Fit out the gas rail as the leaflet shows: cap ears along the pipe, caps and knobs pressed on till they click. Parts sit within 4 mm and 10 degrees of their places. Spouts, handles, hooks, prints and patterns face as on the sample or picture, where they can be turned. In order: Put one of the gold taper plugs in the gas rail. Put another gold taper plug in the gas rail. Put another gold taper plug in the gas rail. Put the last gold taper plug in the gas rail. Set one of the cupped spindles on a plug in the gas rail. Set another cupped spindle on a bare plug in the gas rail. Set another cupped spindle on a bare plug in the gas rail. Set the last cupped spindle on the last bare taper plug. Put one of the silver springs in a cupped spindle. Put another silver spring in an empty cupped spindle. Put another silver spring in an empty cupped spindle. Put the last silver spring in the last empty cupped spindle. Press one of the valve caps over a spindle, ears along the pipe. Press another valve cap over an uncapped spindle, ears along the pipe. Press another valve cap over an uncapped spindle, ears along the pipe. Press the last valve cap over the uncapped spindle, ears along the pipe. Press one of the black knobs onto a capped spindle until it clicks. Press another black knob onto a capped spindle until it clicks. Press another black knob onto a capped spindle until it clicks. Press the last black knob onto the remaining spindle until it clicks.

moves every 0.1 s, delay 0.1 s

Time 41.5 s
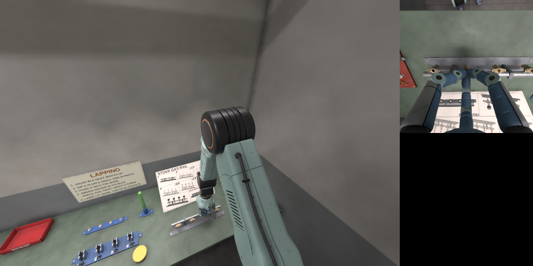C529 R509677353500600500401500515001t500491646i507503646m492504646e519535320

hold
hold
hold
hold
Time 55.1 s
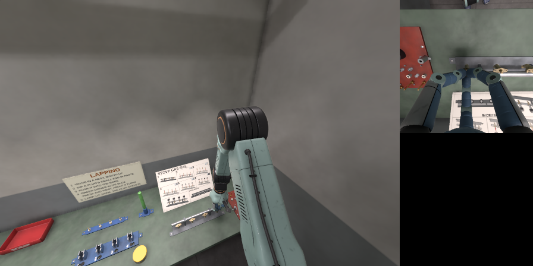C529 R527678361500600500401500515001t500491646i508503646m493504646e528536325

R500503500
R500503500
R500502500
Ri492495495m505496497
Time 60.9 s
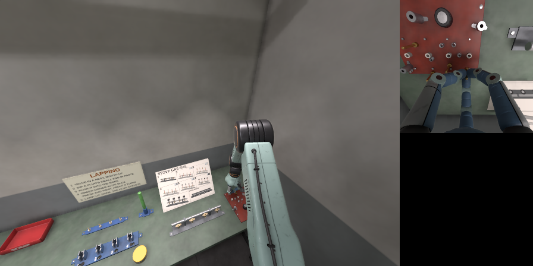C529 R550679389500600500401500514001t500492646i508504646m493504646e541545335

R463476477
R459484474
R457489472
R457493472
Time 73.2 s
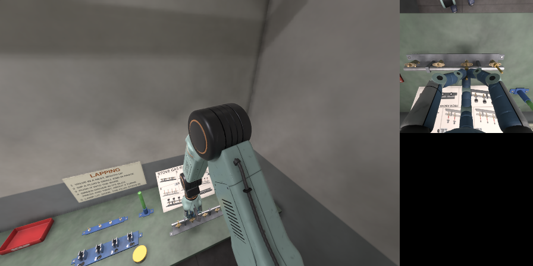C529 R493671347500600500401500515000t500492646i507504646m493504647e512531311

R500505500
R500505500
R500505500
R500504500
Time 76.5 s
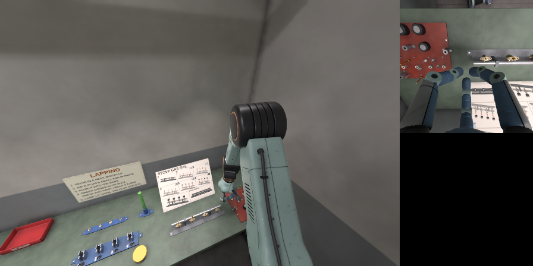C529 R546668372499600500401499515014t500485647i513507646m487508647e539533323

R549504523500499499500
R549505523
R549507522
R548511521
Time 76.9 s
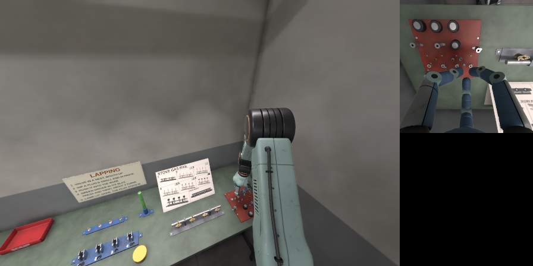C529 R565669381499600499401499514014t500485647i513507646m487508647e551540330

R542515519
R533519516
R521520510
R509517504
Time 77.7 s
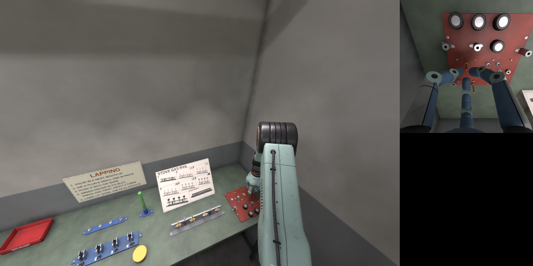C529 R583680389500600500401500514014t500485647i513507646m487508647e560551338

hold
R500505500
R500510501
R500515501
R500516500
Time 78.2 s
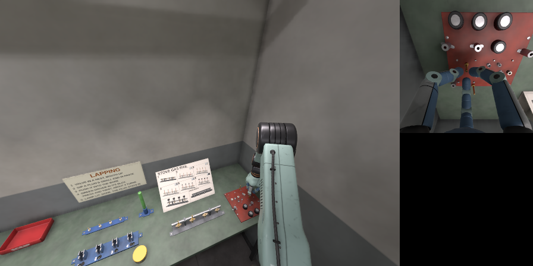C529 R583684389500600500401500514014t500485647i513507646m487508647e561554339

R500513500
R500509500
hold
hold
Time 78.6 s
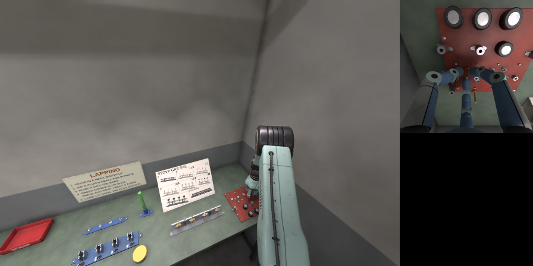C529 R583688389500600500401500514014t500485647i513507646m487508647e561557341

hold
R499500499t500505500i496498500m505497500
hold
Rt500505500
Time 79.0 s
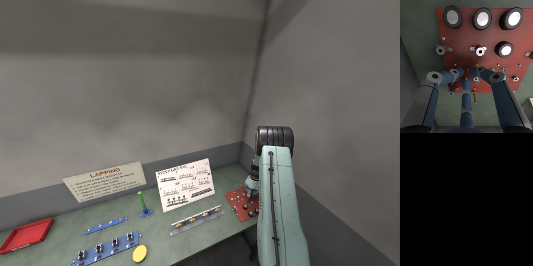C529 R583688389500600500401500514008t500488647i511506646m490506647e561557341

R500499500t500505500i496498500m505497499
R500492500t500505500i496498500m505497500
R498482499t500501500i496498500m501499500
R491470496t500502498i497498498m503498497
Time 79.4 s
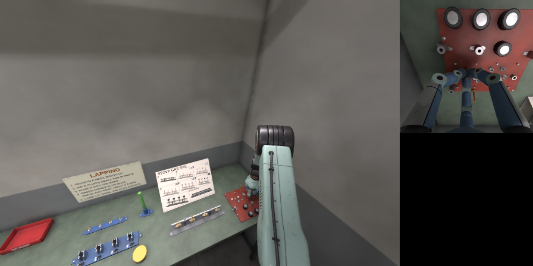C529 R582684389500600500401500514002t500491648i508505647m492505648e561554339

R482463491t500506496i493496495m508495494
R470467486t500507496
R461475481t500506498i495497497m507496497
R456483479t500506497i494497497m507495496
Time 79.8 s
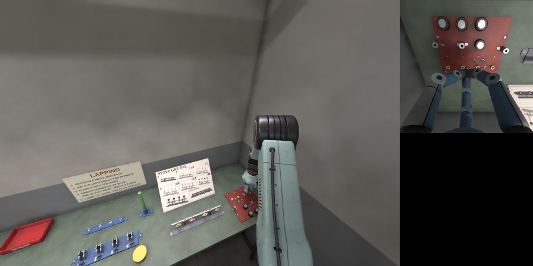C529 R570671383500600500401500514001t500492646i507504646m493504647e552541331

R454489479i493496496m508495495
R453493478t500507497m509495495
R454495478
R454497478m508495495
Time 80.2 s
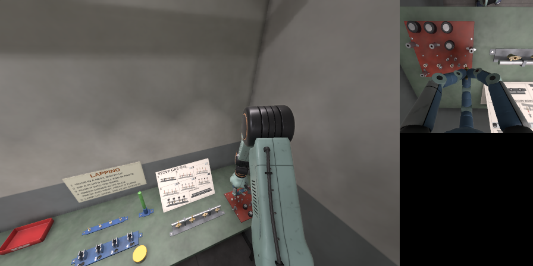C529 R548667372501600500401500514000t500492647i507504646m493505647e541533323

R453498478m508494495
R453499478
R453500478
R454501478
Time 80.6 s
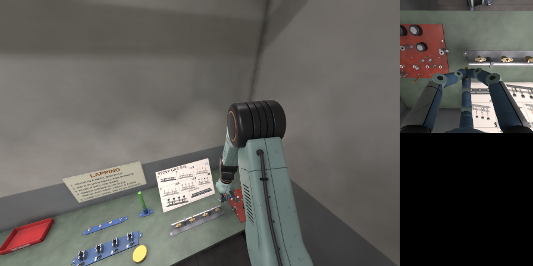C529 R530666363501600500401501514000t500492647i507504646m493504647e531530317

R455501479
R460502482500501501500
R468503485
R479504490
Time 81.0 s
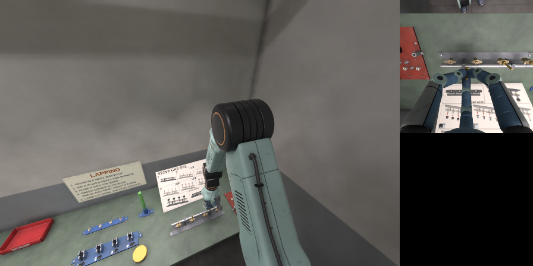C529 R513667355500600500401500515000t500492647i507504646m493504647e523529313

R489504495
R496503498
R499501500
hold
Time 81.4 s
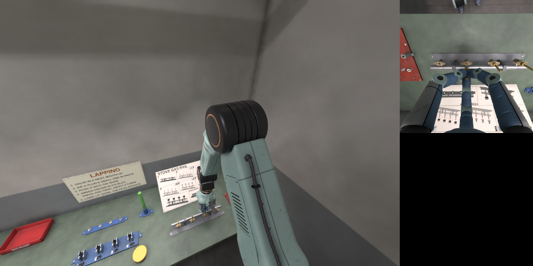C529 R510669353500600500401500515000t500492647i507504646m493504647e521529313

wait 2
R501502500
R501505500
R500506500
R500506500
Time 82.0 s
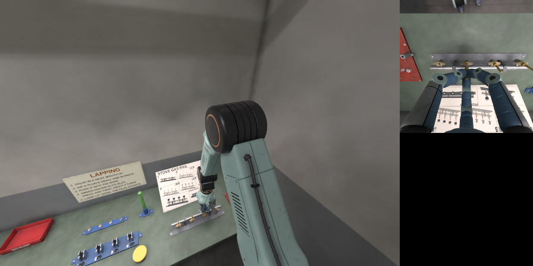C529 R510670354500600500401500515000t500492647i507504646m493504647e521530315

R500506500
R500505500
R500505500
R500505500
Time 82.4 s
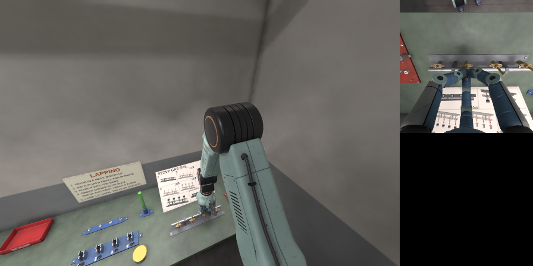C529 R510673354500600500401500515000t500492647i507504646m493504647e520532317

R500505500
R500504500
R500504500
R500504500
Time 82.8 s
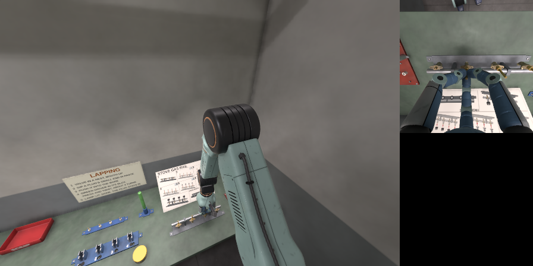C529 R510674353500600500401500515000t500492647i507504646m493504647e520533318

hold
hold
hold
Rt500503498i496497498m504498498
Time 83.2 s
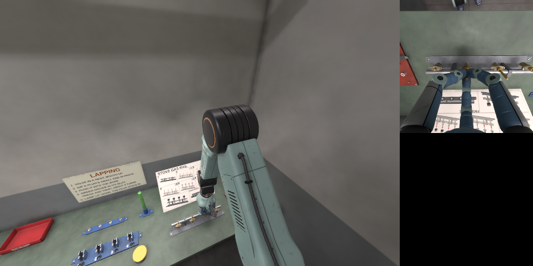C529 R510675354500600500401500515000t500492647i507504646m493504647e519533318

Rt500499500i499500500m501500500
Rt500498500i502501500m498501500
Rt500496500i504502500m496502500
Rt500494500i506503500m495503500
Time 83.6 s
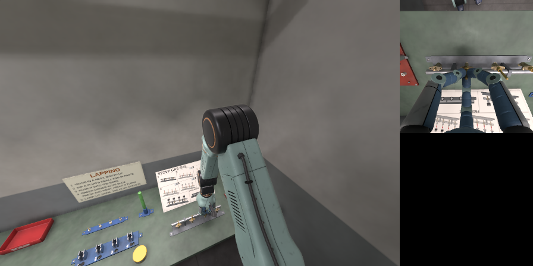C529 R510675353500600500401500515005t500490647i509505646m491505647e519533318

Ri505503500m495502500
Rt500497500i502501500m497501500
hold
R500495500
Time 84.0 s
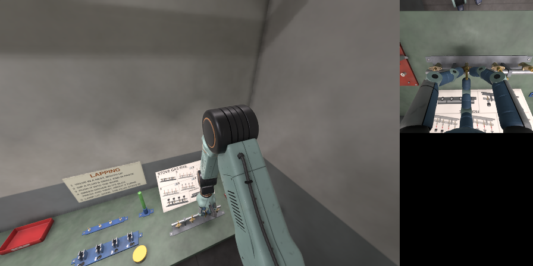C529 R510675353500600500401500515014t500485647i513507646m487507647e519533318

R500487500
R500484500
R500487500
R507490506
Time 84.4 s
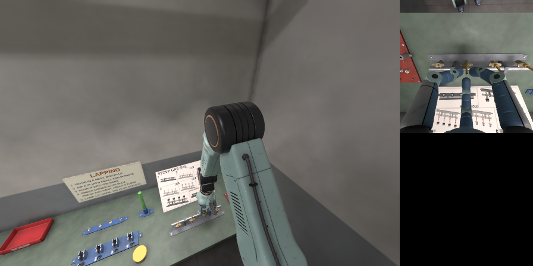C529 R510669354500600500401500515014t500485647i513507646m487507647e521530314

R519494516
R530496525
R537498530
R540499532
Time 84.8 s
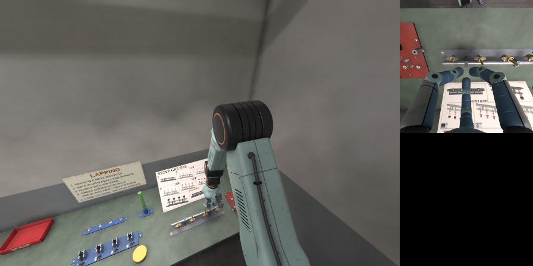C529 R521667363499600500401499515014t500485647i513507646m487507647e527531318

R540500532500499499500
R540500532
R540500532
R540501532
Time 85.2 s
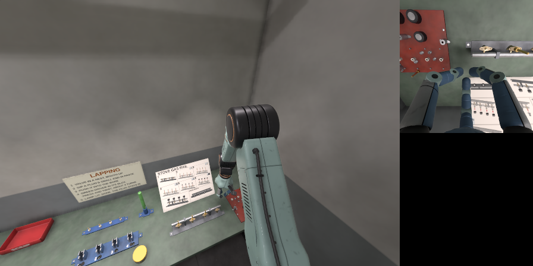C529 R541667379500600499401500514014t500485647i513507646m487507647e536535325

R539503532
R540504533
R540505532
R539508531
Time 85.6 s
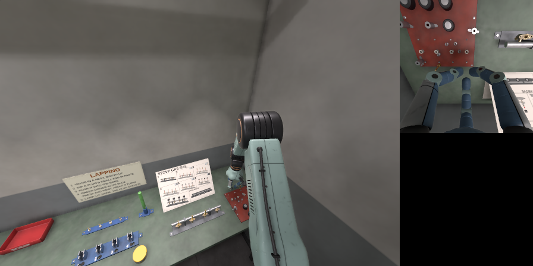C529 R556669392500600499401500514014t500485647i513507646m487507647e545543333

R537511530
R532516526
R524520519
R514520511
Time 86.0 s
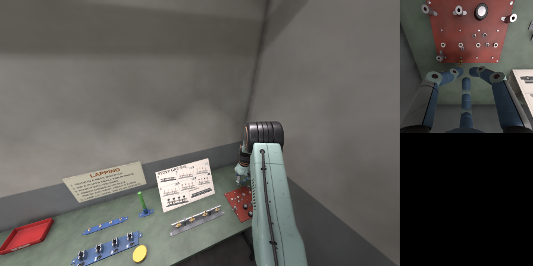C529 R570676403500600499401500514014t500485647i513507646m487507647e553555341

R506516505
R501510501
hold
hold
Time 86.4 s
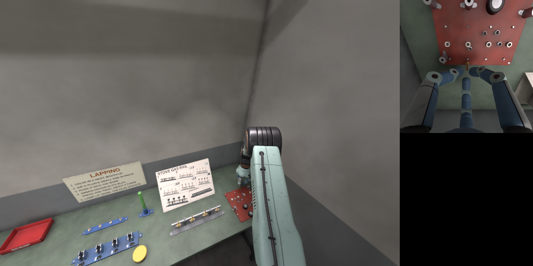C529 R571680404500600500401500514014t500485647i513507646m487507647e554558343

hold
R500505500
R500510500
R499514500
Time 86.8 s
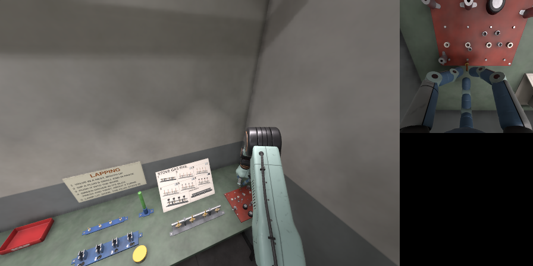C529 R571682404500600500401500514014t500485647i513507646m487507647e554560344

R499515500
R500514499
R500509500
R500504500
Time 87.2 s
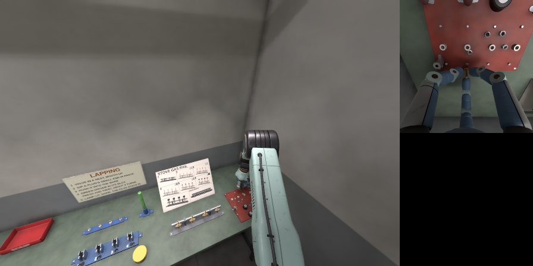C529 R571688404500600500401500514014t500485647i513507646m487507647e554563346

hold
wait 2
Rt500506500i496498500m505497500
hold
Rt500506500i496498500m505497500
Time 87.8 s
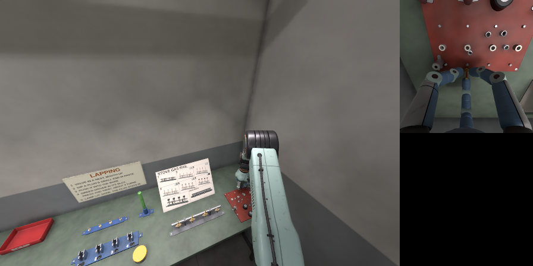C529 R571688404500600500401500514010t500488647i511507646m489506647e554563346

Rt500506499i496498500m505497499
Rt500506499i496498500m505497499
Rt500501499i499499499m502499499
Rt500504497i495497496m506497496
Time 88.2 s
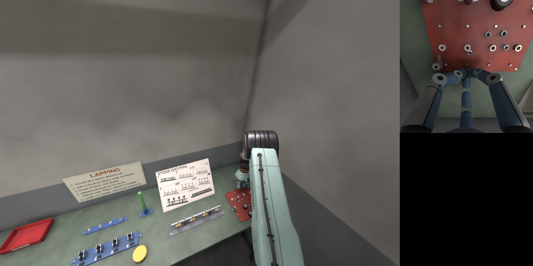C529 R571688404500600500401500514002t500493647i509505647m492505648e554563346

Rt500506496i491495494m510494494
Rm509495494
Ri492496496m508495495
R500495500
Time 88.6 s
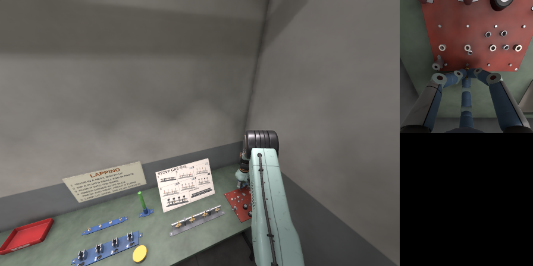C529 R571688404500600500401500514000t500493646i508505646m493504646e554563346

R500486500
R496474496
R489462489
R480461480
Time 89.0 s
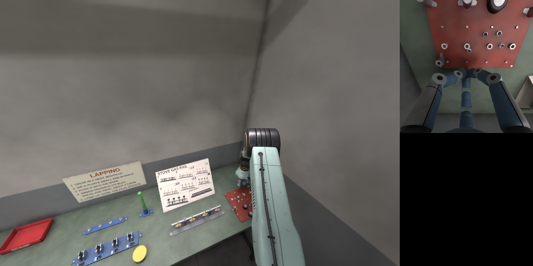C529 R570680403500600500401500514000t500493646i508505646m493504646e552554341

R471470472
R465480467
R462487463
R460493462
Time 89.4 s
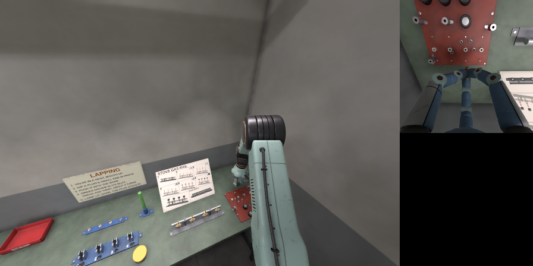C529 R555667388501600501401500514000t500493646i508505646m493504646e544540330

R460496462
R461498462
R461499462
R464501465
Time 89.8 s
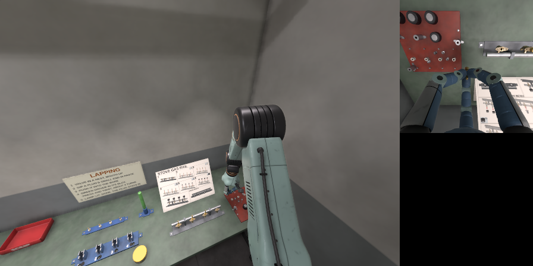C529 R540666373501600500401501514000t500493646i508505646m493504646e535532321

R469502470
R477504478
R486505487500500501500
R494505494
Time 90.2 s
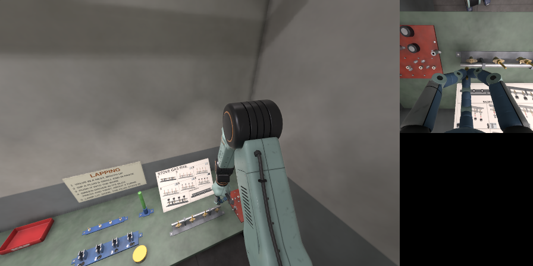C529 R528668361501600500401501514000t500493646i508505646m493504646e530530317

hold
hold
hold
R500501500
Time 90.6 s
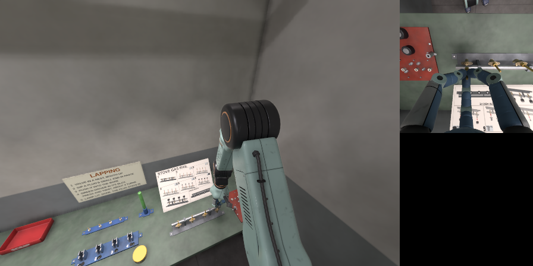C529 R527669360500600500401500514000t500493646i508505646m493504646e529530317

R500503500
R501505500
R501506500500501500500
R500506500i492495495m508496496
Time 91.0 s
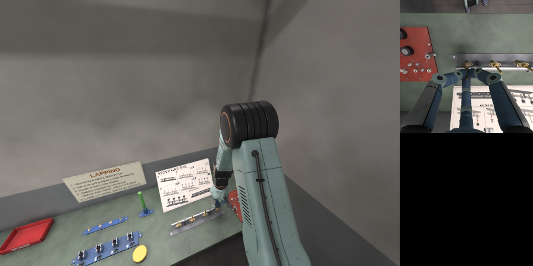C529 R527671360500600500401500515000t500493646i508505646m493504646e529531319

R500506500
R500505500
R500505500
R500505500
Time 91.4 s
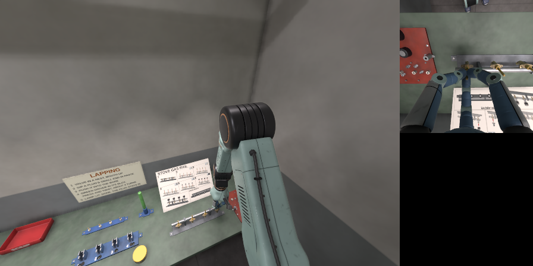C529 R527673360500600500401500515000t500493646i508504646m493504647e529533321

R500504500
R500504500
R500504500
R500503500
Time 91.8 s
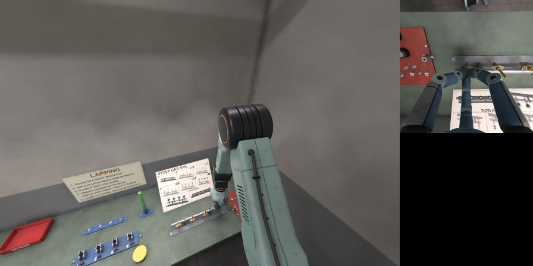C529 R527675360500600500401500515000t500493646i508504646m493504647e529534322

hold
R500501500
hold
hold
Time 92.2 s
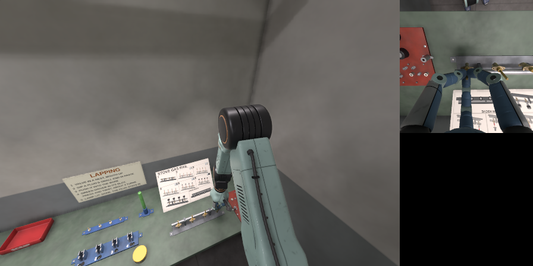C529 R527675360500600500401500515000t500493646i508504646m493504647e529534322

hold
R500500500t500503499i496498498m504498498
Rt500501500i499500500m501500500
Rt500498500i502501500m498501500
Rt500496500i504502500m496502500
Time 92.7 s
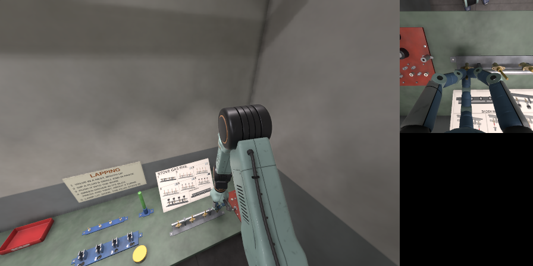C529 R527675360500600500401500515003t500492647i509505646m492505647e529534322

Rt500495499m496502499
Rt500496500i503502500m496502500
Rt500497500i501501500m497502500
hold
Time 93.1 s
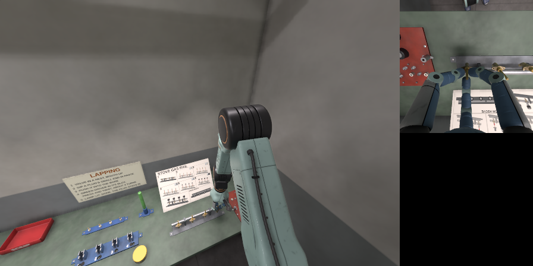C529 R527675360500600500401500515011t500487646i512507646m488507647e529534322

R500494500
R500485500
R507481504500503500500
R519484510500510500500
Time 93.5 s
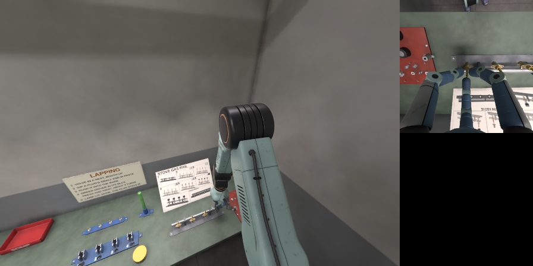C529 R528670361500600500401500517013t500486646i512507646m487507647e530531319

R528490516499516500500
R532496518499518500500
R534500518500519500500
R534501518500519499500
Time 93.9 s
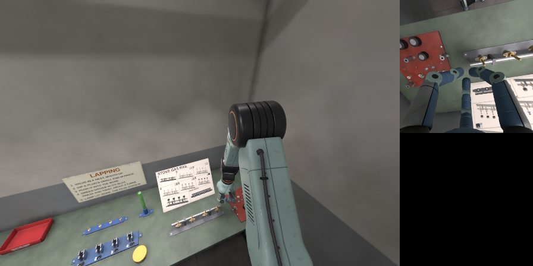C529 R540667367499600500408500538013t500486646i512507646m487507647e537532321

R534502519500518499500
R534504519500519500500
R533506518501519500500
R533509518501519499500
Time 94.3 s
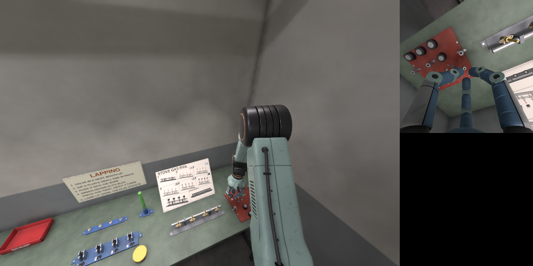C529 R554669376499600499422500563013t500486646i512507646m487507647e544536326

R531514517500519499500
R527521515500518500500
R521525511500517500500
R512525506501515499500
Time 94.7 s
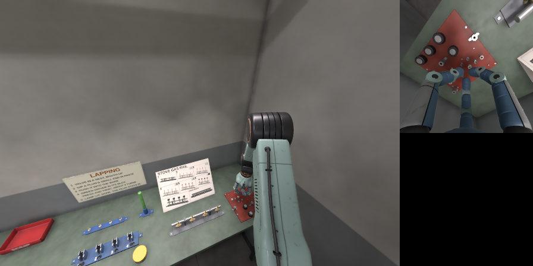C529 R568677383499600499446500584013t500486646i512507646m487507647e552545334

R505522503501511499500
R501516501500507500500
R501509500500503500500
R500503500
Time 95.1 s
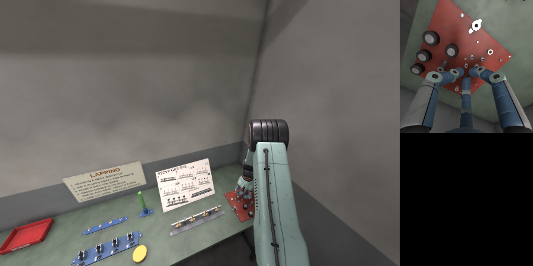C529 R569684384500600499456500590013t500486646i512507646m487507647e553550338

hold
hold
R500500500
R500503500
